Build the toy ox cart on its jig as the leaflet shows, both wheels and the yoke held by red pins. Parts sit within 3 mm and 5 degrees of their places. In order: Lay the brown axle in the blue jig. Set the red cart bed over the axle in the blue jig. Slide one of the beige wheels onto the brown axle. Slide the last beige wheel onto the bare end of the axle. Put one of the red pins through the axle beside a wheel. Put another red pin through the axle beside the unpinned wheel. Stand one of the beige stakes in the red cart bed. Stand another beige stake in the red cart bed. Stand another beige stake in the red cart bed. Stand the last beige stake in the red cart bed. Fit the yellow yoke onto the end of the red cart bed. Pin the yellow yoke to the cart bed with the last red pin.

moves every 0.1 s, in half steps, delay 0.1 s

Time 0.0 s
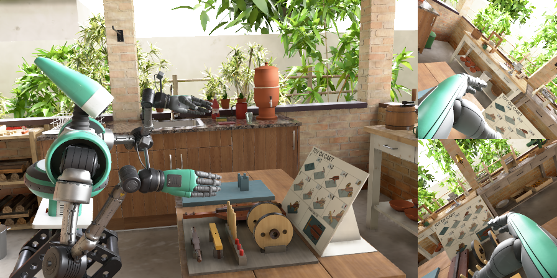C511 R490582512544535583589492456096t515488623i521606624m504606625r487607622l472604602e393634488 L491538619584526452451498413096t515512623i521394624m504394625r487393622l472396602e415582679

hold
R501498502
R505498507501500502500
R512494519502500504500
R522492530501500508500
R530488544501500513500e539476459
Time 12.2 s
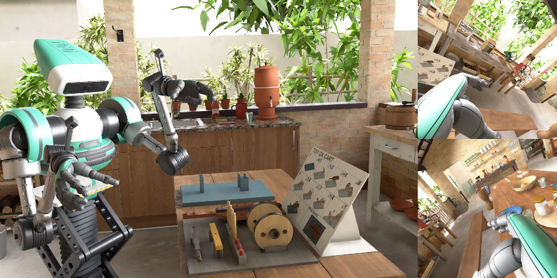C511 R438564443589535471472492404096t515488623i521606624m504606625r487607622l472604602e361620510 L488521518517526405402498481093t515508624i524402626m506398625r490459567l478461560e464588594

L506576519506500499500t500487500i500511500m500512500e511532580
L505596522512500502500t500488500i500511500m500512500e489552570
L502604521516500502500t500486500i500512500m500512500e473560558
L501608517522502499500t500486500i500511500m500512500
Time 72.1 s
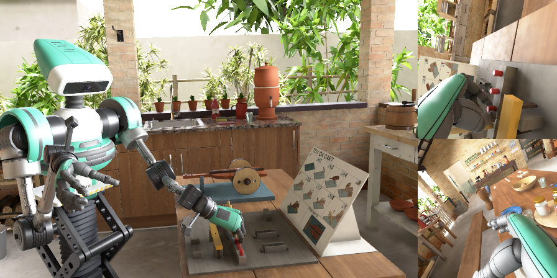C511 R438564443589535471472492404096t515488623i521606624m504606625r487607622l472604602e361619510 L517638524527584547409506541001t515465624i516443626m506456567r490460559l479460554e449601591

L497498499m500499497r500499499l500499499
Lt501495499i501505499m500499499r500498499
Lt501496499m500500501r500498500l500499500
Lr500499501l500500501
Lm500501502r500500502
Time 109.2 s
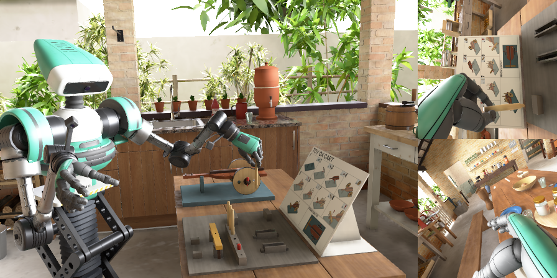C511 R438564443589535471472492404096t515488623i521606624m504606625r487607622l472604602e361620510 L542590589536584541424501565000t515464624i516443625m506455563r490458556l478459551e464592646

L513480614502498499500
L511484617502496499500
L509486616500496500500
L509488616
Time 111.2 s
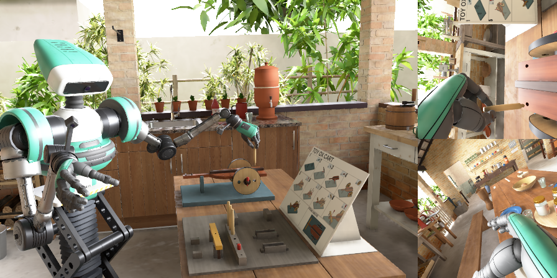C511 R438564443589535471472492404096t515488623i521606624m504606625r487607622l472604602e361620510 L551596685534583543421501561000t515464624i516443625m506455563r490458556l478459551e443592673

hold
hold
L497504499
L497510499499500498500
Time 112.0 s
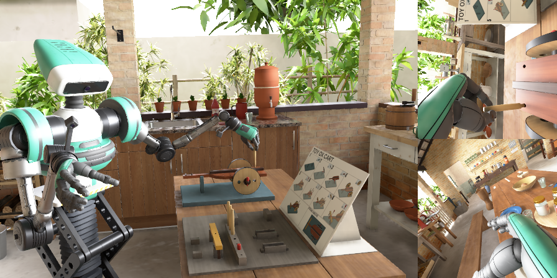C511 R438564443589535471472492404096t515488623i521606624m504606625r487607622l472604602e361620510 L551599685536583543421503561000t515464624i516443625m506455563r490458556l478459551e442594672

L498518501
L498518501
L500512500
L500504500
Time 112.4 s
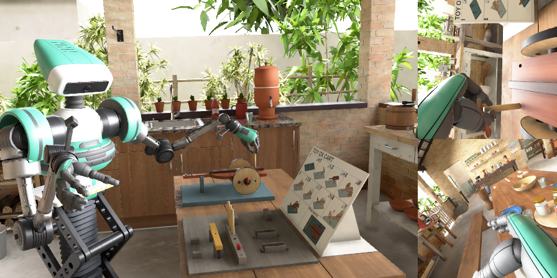C511 R438564443589535471472492404096t515488623i521606624m504606625r487607622l472604602e361620510 L551603685536583543420503561000t515464624i516443625m506455563r490458556l478459551e441595672

hold
hold
Lt500496499i500504499
L500500500t499500500i500501500
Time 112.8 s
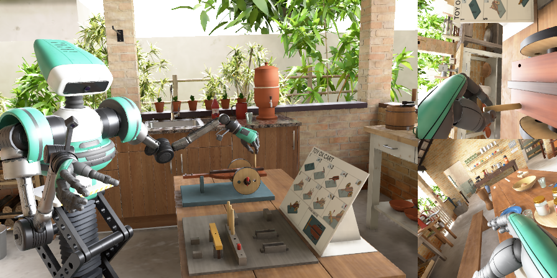C511 R438564443589535471472492404096t515488623i521606624m504606625r487607622l472604602e361620510 L551603685536583543421503561000t515464624i516443625m506455563r490458556l478459551e441595672

Lt500501500i500499500
Lt500502500i500498500
Lt501502500i500498500
Lt501503500i500497500
Lt500504500i499496500m500500502r500501501l500501501
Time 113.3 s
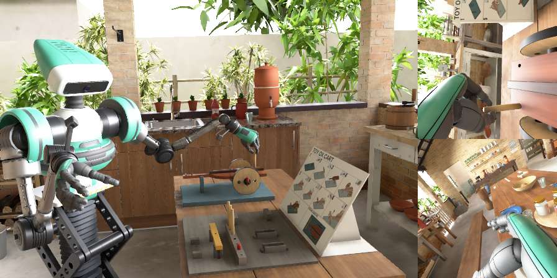C511 R438564443589535471472492404096t515488623i521606624m504606625r487607622l472604602e361620510 L551603685536583543421503561004t515467624i516440626m506455563r490458556l478459551e441595672

Lm500499504r500500503l501502503
Lm500501506r500501504l500502505
Lm500503506r500501507l500501503
L500490500m500501506l500500502
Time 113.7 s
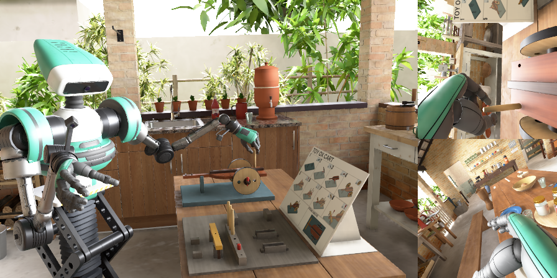C511 R438564443589535471472492404096t515488623i521606624m504606625r487607622l472604602e361620510 L551603685536583543421503561009t515470624i515437626m507456569r490459561l478461555e441595672

L500472500m500500505r500501504l501500502
L498458496m500500502r500500502
L498458490m500500502r500500502
L493468475t500501500i500499500l500500502
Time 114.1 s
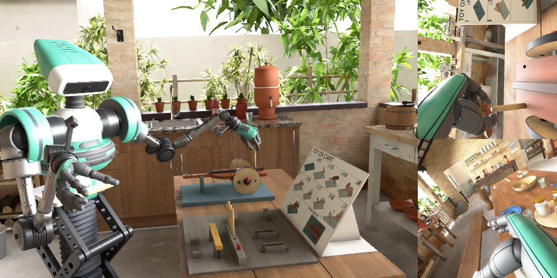C511 R438564443589535471472492404096t515488623i521606624m504606625r487607622l472604602e361620510 L551597684536583543421503561008t515470624i515437626m507457573r490460565l479461557e442593673

L489480450
L481494425l500500502
L476502404
L473506392
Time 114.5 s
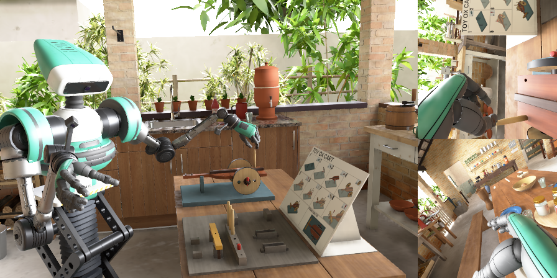C511 R438564443589535471472492404096t515488623i521606624m504606625r487607622l472604602e361620510 L548594671536583543421503561010t515471624i515436626m507456574r490460566l479461559e441595671

L473510387500502500500
L474512389
L472512390498504501500
L472510390
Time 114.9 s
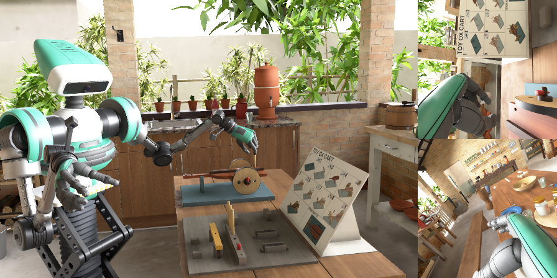C511 R438564443589535471472492404096t515488623i521606624m504606625r487607622l472604602e361620510 L542596649536583543421503562010t515471624i515436626m507456574r490460566l479461559e440599668

L471510388501504502500
L471510388e517510473
L470510391
L470510391498502501500
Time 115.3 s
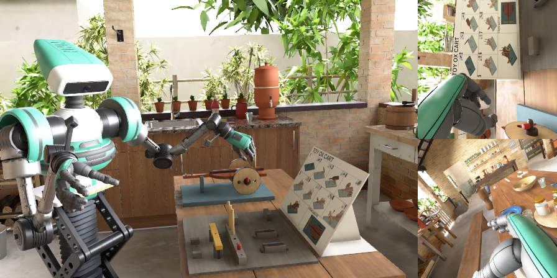C511 R438564443589535471472492404096t515488623i521606624m504606625r487607622l472604602e361619510 L537599626536583543422502563010t515471624i515436626m507456574r490460566l479461559e443601663

L471510388498504501500
L471510388
L469510389500504500500
L470508391
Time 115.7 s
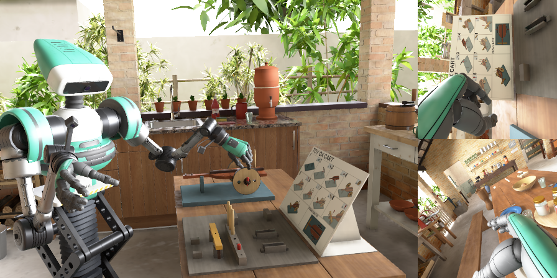C511 R438564443589535471472492404096t515488623i521606624m504606625r487607622l472604602e361619510 L531601604537583542423502564010t515471624i515436626m507456574r490460566l479461559e449602655

L469508389
L469508389500502500500
L469510389500504500500
L470510391
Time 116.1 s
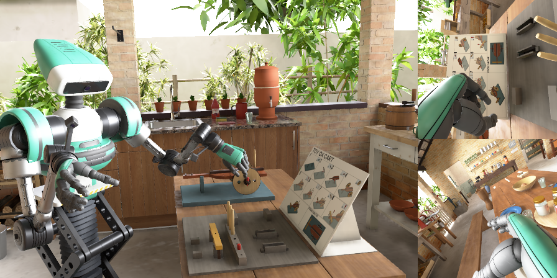C511 R438564443589535471472492404096t515488623i521606624m504606625r487607622l472604602e361619510 L525602582538583541424502566010t515471624i515436626m507456574r490460566l479461559e454604642

L470512391498504501500
L468514390
L468514390
L470516395
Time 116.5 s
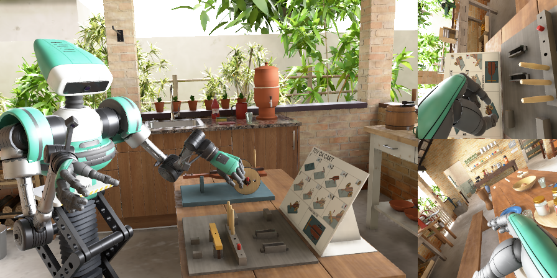C511 R438564443589535471472492404096t515488623i521606624m504606625r487607622l472604602e361619510 L519605560538583540425502567010t515471624i515436626m507456574r490460566l479461559e456606625

L474520405500502500500
L479524422
L485528445
L491524469
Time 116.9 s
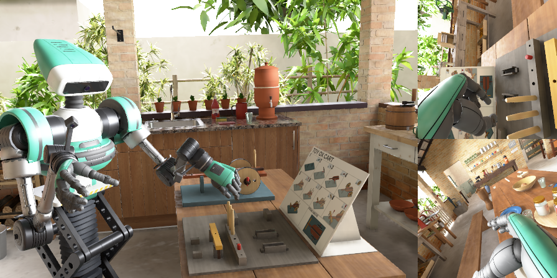C511 R438564443589535471472492404096t515488623i521606624m504606625r487607622l472604602e361619510 L515610544538583541426501567010t515471624i515436626m507456574r490460566l479461559e455605613

hold
hold
hold
hold
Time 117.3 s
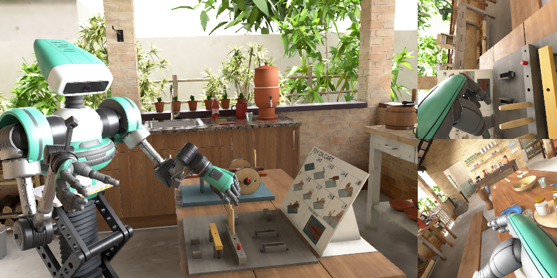C511 R438564443589535471472492404096t515488623i521606624m504606625r487607622l472604602e361619510 L515611542538583540426502567010t515471624i515436626m507456574r490460566l479461559e455606612

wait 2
L500518500
L500534500
L499544503
L499540503
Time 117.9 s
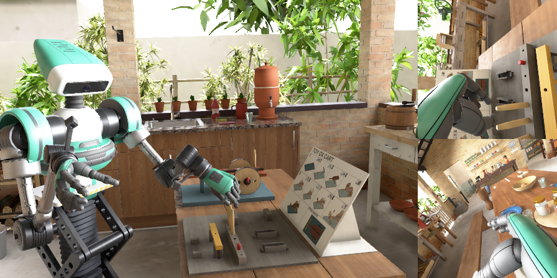C511 R438564443589535471472492404096t515488623i521606624m504606625r487607622l472604602e361619510 L515616542538583540426501567010t515471624i515436626m507456574r490460566l479461559e453607614

L498528501
L499514498
L499504498
hold
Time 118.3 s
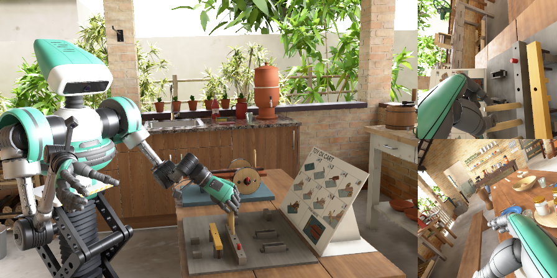C511 R438564443589535471472492404096t515488623i521606624m504606625r487607622l472604602e361619510 L515621542538583540426501567010t515471624i515436626m507456574r490460566l479461559e452608615

hold
Lt500497500i500504500
Lt500495500i501506500
Lt500495500i501506500
Lt500495500i501507500
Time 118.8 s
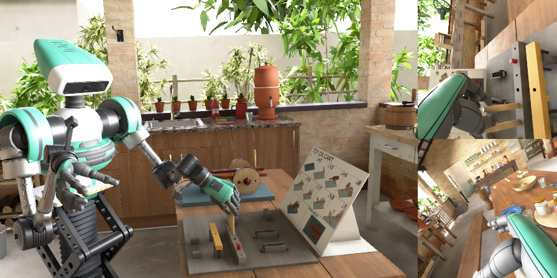C511 R438564443589535471472492404096t515488623i521606624m504606625r487607622l472604602e361619510 L515621542538583540426501567005t515468624i516440626m507456574r490460566l479461559e452608615

Lt500496500i501506500
Lt500496500
Lt500496499i500505498r500500499
Lt501492497i501509496m500500497r500500497l500500498
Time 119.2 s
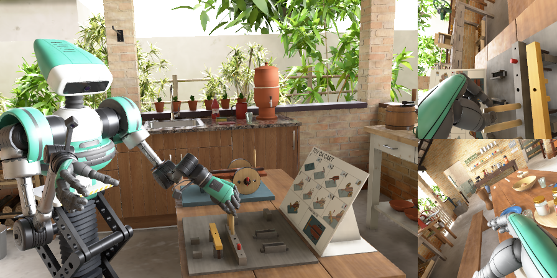C511 R438564443589535471472492404096t515488623i521606624m504606625r487607622l472604602e361619510 L515621542538583540426502567001t515465625i516443627m507456574r490460566l479461559e452608615

Lt501491497i501509496l501500497
Lt501489497i502510497m500500497r500500497
Lm500500497r500500497l501499497
Lm500500497
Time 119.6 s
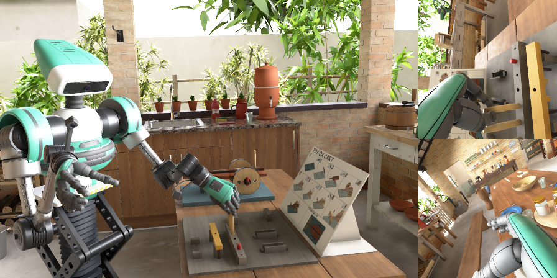C511 R438564443589535471472492404096t515488623i521606624m504606625r487607622l472604602e361619510 L515621542538583540426502567000t515465624i516444626m507456571r490460563l479461557e452608615

Li501511496m500500497r500500497l500500498
Lm500500497r500500497l500500498
L501490502
L501472502t501490497i502510497m500500497r500499497l500499498
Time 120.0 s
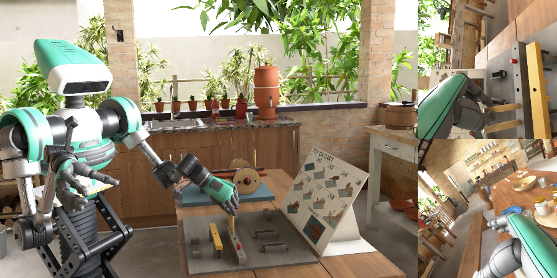C511 R438564443589535471472492404096t515488623i521606624m504606625r487607622l472604602e361619510 L515621542538583540426502567000t515465625i516444626m507456567r491460559l479460554e452608615

L503454503
L509446507m500500497l500499498
L525440522m500499498r499499499
L545436544500498500500
